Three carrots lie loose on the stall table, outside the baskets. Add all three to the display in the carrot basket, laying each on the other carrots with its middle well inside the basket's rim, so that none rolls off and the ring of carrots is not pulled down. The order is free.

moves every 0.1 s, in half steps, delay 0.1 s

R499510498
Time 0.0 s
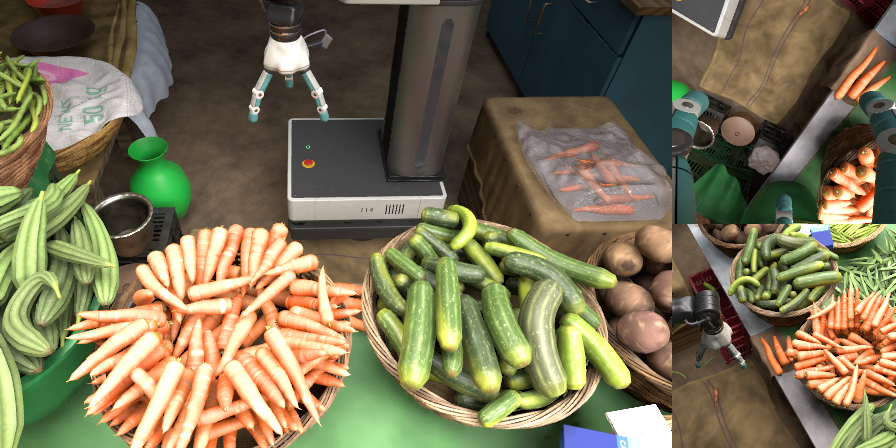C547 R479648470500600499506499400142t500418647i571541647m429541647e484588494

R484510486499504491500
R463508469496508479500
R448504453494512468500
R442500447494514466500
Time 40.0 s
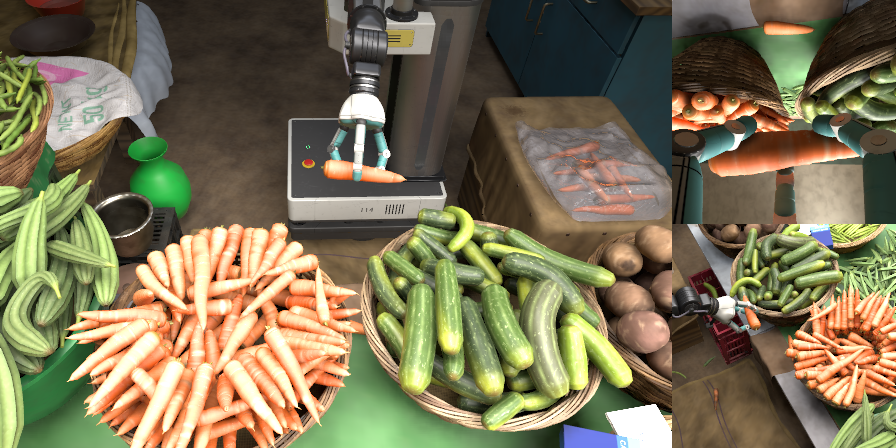C547 R515662434493567426583463459049t500463647i533519647m481512652e517621505

hold
hold
R495508496
R477506484500508500500
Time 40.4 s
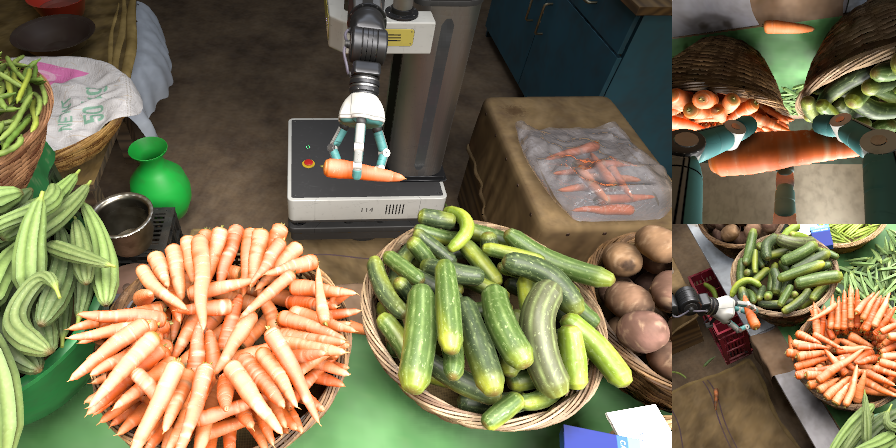C547 R514662434493567426583463459049t500463647i533519647m481512652e517622505

R453508468500520500500
R430510455501528497500
R417512449502534496500
R408512446503536498500
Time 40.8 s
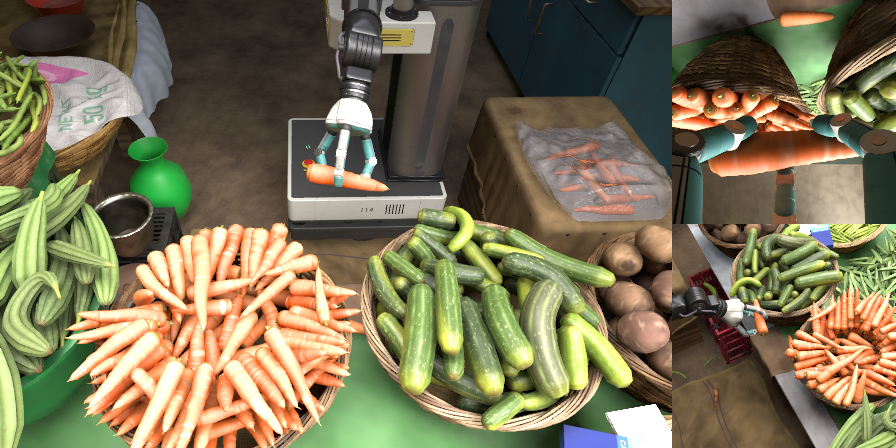C547 R502662427481567428574462445049t500463647i533519647m481512652e513622496

R402514444503538498500
R400514445503538498500
R402512444503540498500
R402510444502540499500
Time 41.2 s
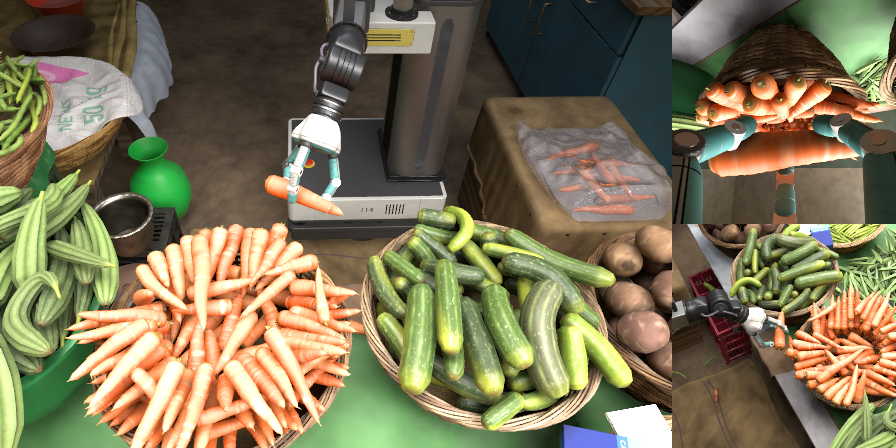C547 R481663416464569437556462426049t500463647i533519647m481512652e504622479

R404508443500540500500
R402508444499538503500
R404506443499538503500
R403506442497538502500
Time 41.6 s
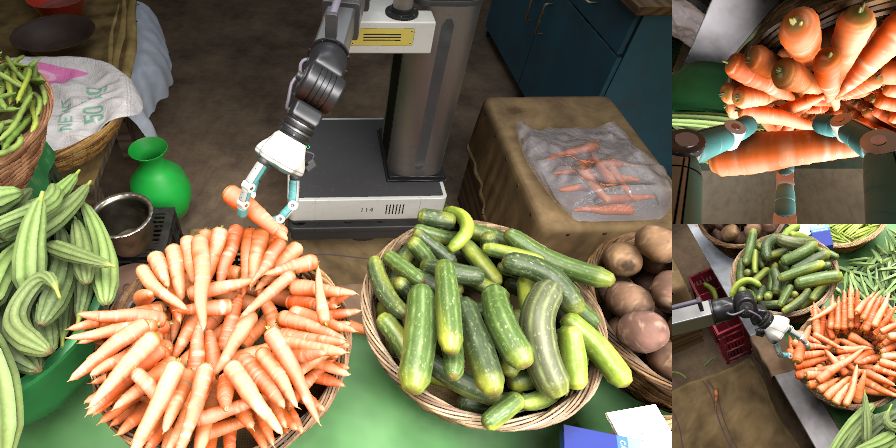C547 R461663405449569449534463414049t500463647i533519647m481512652e495621461

R404506441496538500500
R407512437495538496500
R409520437496536491500
R421536444500530481500
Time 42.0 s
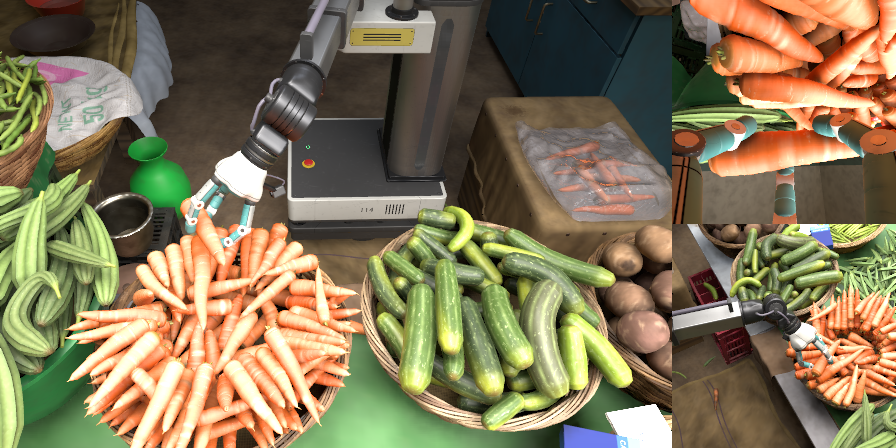C547 R442663393439570463509459409049t500463647i533519647m481512652e483621441

R439548454504522473500
R457554466508514468500
R470554476510508465500
R480550484510504465500
